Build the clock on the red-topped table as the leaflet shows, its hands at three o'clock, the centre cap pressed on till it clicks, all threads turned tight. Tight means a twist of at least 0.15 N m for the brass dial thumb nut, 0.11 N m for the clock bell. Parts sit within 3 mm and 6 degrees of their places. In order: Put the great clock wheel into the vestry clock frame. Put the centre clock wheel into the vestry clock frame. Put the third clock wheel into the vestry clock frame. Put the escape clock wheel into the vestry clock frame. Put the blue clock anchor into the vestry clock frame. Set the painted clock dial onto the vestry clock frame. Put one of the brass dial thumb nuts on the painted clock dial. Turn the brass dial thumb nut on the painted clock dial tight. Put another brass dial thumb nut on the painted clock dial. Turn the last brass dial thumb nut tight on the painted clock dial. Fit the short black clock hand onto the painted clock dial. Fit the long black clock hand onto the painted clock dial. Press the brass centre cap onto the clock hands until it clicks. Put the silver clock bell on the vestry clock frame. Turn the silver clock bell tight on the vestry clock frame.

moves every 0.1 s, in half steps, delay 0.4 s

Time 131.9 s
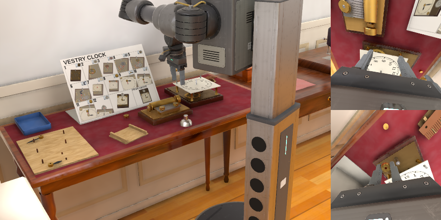C523 R508661741500600501597500525024e555557760 L505661700505600504454499589070e462567659

R570502484500456497500e544504517
R545502489501470498500e528502511
R522510493e513510506
R507516498500496500500e503510503
hold
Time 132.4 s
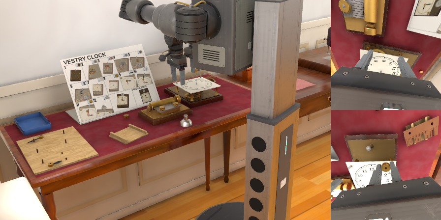C523 R531661736500600501572500570024e571558767 L506661700505600504454499589070e462567659

hold
hold
L501500498
hold
hold
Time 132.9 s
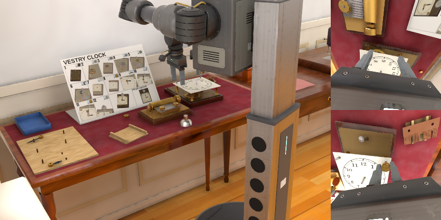C523 R534663735500600501567499574024e572559768 L505661700505600504454499589070e461567659

hold
R500502500
R500506500
R500508500
R500508500
R500510500
R500510500
